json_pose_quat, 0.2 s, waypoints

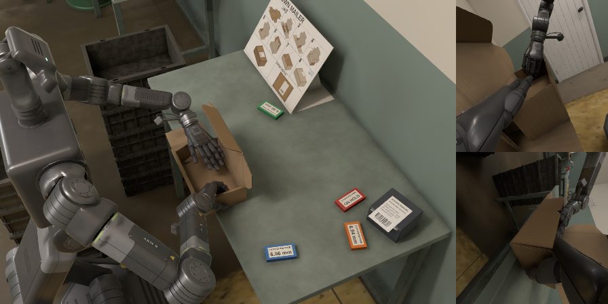R 424 -94 27, 67 -11 -73, 6 99 -9, 7, tips 14 42 125, 21 65 124, 4 62 124, -12 64 121, -27 66 109. L 427 113 5, -7 -41 -91, -19 90 -39, 28, tips 56 -104 74, 27 -144 96, 4 -150 106, -17 -144 98, -40 -123 85. Base. Camera 71 -1005 1415, 25 60 -76, 91 -41 -3
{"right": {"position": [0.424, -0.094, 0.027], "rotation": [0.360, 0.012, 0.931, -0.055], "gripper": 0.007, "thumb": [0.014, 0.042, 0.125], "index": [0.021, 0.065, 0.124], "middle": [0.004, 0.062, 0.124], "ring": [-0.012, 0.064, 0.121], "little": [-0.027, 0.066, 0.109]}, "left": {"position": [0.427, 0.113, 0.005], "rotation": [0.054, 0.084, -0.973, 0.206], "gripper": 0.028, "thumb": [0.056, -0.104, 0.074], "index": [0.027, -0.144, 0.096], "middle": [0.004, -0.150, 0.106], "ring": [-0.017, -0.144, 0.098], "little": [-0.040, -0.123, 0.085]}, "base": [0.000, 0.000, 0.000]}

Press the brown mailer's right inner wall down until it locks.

{"right": {"position": [0.425, -0.091, 0.026], "rotation": [0.386, 0.006, 0.922, -0.042], "gripper": 0.000, "thumb": [0.016, 0.059, 0.118], "index": [0.021, 0.066, 0.124], "middle": [0.004, 0.061, 0.124], "little": [-0.028, 0.066, 0.109]}, "left": {"position": [0.421, 0.113, -0.009], "rotation": [0.085, 0.088, -0.969, 0.214], "thumb": [0.055, -0.104, 0.074], "middle": [0.004, -0.151, 0.104], "ring": [-0.017, -0.145, 0.098]}, "base": [0.000, 0.000, -0.001]}
